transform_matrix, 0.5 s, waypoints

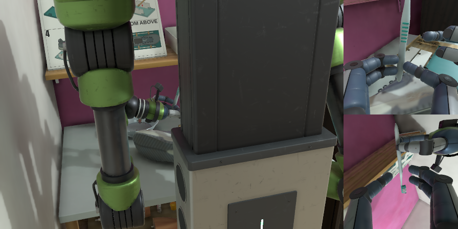R 431 -54 995, 69 67 25, -72 65 23, 30, tips 0 -24 145, 12 23 146, -12 23 146. L 475 -5 963, 63 -73 -26, -78 -59 -23, 7, tips 0 12 129, 12 -12 129, -12 -12 130. Base. Camera -625 241 1458, 89 -19 -42, -23 -97 -5
right matrix: 0.010 -0.720 0.694 0.431 0.343 0.654 0.674 -0.054 -0.939 0.231 0.254 0.995; gripper: 0.030; thumb: 0.000 -0.024 0.145; index: 0.012 0.023 0.146; middle: -0.012 0.023 0.146
left matrix: -0.008 -0.775 0.631 0.475 -0.347 -0.590 -0.729 -0.005 0.938 -0.225 -0.265 0.963; gripper: 0.007; thumb: 0.000 0.012 0.129; index: 0.012 -0.012 0.129; middle: -0.012 -0.012 0.130
base: 0.000 0.000 0.000

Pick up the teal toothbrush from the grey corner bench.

right matrix: 0.010 -0.668 0.745 0.466 0.347 0.701 0.624 -0.021 -0.938 0.252 0.238 1.008
left matrix: -0.008 -0.775 0.631 0.475 -0.348 -0.590 -0.729 -0.005 0.937 -0.226 -0.265 0.962; gripper: 0.000; thumb: 0.000 0.008 0.127; index: 0.012 -0.007 0.128; middle: -0.012 -0.007 0.128
